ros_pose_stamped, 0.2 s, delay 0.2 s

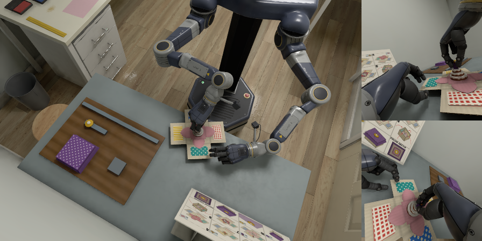R 597 -46 80, 10 -2 -100, 92 -39 10, 4, tips 15 39 124, 24 57 125, 5 58 124, -10 43 56, -22 41 51. L 672 49 47, 18 -77 -61, -56 43 -71, 27, tips 15 -26 124, 24 -68 125, 6 -68 125, -10 -40 66, -21 -39 59. Base. Camera 1025 12 1020, -41 -14 -90, -34 94 1
right_pose: {position: {x: 0.5966, y: -0.0464, z: 0.0802}, orientation: {x: 0.832, y: 0.552, z: 0.034, w: 0.036}}
right_gripper: {position: 0.0035}
right_thumb: {thumb_x: 0.0147, thumb_y: 0.0388, thumb_z: 0.1239}
right_index: {index_x: 0.0241, index_y: 0.0566, index_z: 0.1252}
right_middle: {middle_x: 0.0055, middle_y: 0.0581, middle_z: 0.1244}
right_ring: {ring_x: -0.0105, ring_y: 0.0430, ring_z: 0.0558}
right_little: {little_x: -0.0219, little_y: 0.0415, little_z: 0.0512}
left_pose: {position: {x: 0.6720, y: 0.0492, z: 0.0471}, orientation: {x: 0.305, y: -0.844, z: 0.438, w: 0.054}}
left_gripper: {position: 0.0272}
left_thumb: {thumb_x: 0.0151, thumb_y: -0.0258, thumb_z: 0.1244}
left_index: {index_x: 0.0239, index_y: -0.0675, index_z: 0.1248}
left_middle: {middle_x: 0.0059, middle_y: -0.0685, middle_z: 0.1248}
left_ring: {ring_x: -0.0099, ring_y: -0.0398, ring_z: 0.0657}
left_little: {little_x: -0.0210, little_y: -0.0390, little_z: 0.0593}
base: {forward: 0.0000, left: 0.0000, turn_left: 0.000}

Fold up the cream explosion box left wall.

right_pose: {position: {x: 0.5945, y: -0.0480, z: 0.0727}, orientation: {x: 0.832, y: 0.551, z: 0.060, w: 0.035}}
right_gripper: {position: 0.0000}
right_thumb: {thumb_x: 0.0170, thumb_y: 0.0566, thumb_z: 0.1171}
right_index: {index_x: 0.0219, index_y: 0.0476, index_z: 0.1218}
right_middle: {middle_x: 0.0054, middle_y: 0.0490, middle_z: 0.1198}
right_ring: {ring_x: -0.0102, ring_y: 0.0427, ring_z: 0.0557}
right_little: {little_x: -0.0214, little_y: 0.0414, little_z: 0.0512}
left_pose: {position: {x: 0.6891, y: 0.0373, z: 0.0275}, orientation: {x: 0.308, y: -0.844, z: 0.436, w: 0.049}}
left_gripper: {position: 0.0282}
left_thumb: {thumb_x: 0.0152, thumb_y: -0.0253, thumb_z: 0.1246}
left_index: {index_x: 0.0238, index_y: -0.0672, index_z: 0.1249}
left_middle: {middle_x: 0.0058, middle_y: -0.0689, middle_z: 0.1249}
left_little: {little_x: -0.0213, little_y: -0.0385, little_z: 0.0597}
